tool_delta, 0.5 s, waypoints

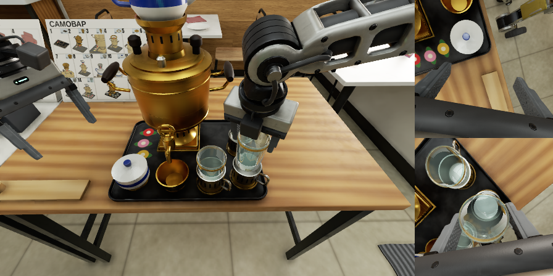R 100 286 270, 13 97 22, 87 0 -48, 68. L -276 244 248, 22 97 -13, -49 0 -87, 100. Base. Head 0 46. Camera 440, 0 72 69, 100 0 0

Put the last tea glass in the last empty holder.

R490501538501500500490 L500500500 B500500500
